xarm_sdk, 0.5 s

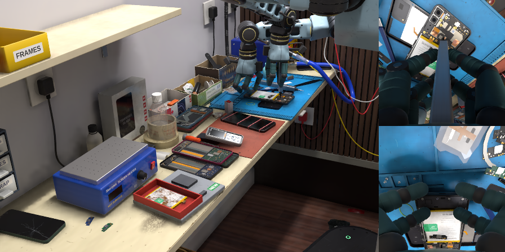R 502 -2 13, 0 0 -100, 24 -97 0, 29, tips 19 -22 109, 19 23 109, -19 23 109, -19 -23 110. L 397 -15 78, 7 5 -100, -75 66 -2, 7, tips 19 13 131, 19 -10 131, -19 -5 130, -19 5 130. Base. Camera -528 1255 645, 66 -62 -42, -70 -71 -5
right.set_servo_cartesian([501.9, -2.2, 12.8, 180.0, -0.2, 13.8])
right.set_gripper_position(220)
right.move_thumb(18.6, -22.5, 108.9)
right.move_index(18.6, 22.6, 108.7)
right.move_middle(-18.6, 22.5, 108.7)
right.move_ring(-18.6, -23.0, 109.5)
left.set_servo_cartesian([397.1, -15.0, 77.8, -178.6, 4.9, -131.4])
left.set_gripper_position(52)
left.move_thumb(18.8, 13.0, 130.8)
left.move_index(18.6, -10.0, 131.0)
left.move_middle(-18.6, -5.0, 129.7)
left.move_ring(-18.6, 5.2, 129.7)
base.move(0.0, 0.0, 0.0)

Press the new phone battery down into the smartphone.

right.set_servo_cartesian([502.5, -2.5, 20.0, 180.0, -0.2, 13.9])
right.set_gripper_position(221)
right.move_thumb(18.6, -22.7, 108.9)
right.move_index(18.6, 22.8, 108.9)
right.move_middle(-18.6, 22.8, 108.9)
right.move_ring(-18.6, -22.1, 109.0)
left.set_servo_cartesian([396.9, -14.4, 73.5, -178.7, 5.2, -131.5])
left.set_gripper_position(0)
left.move_thumb(18.0, -2.3, 123.9)
left.move_index(19.6, 16.0, 116.0)
left.move_middle(-18.6, 15.1, 117.3)
left.move_ring(-18.6, -14.6, 117.3)
base.move(-0.1, -0.1, 0.0)
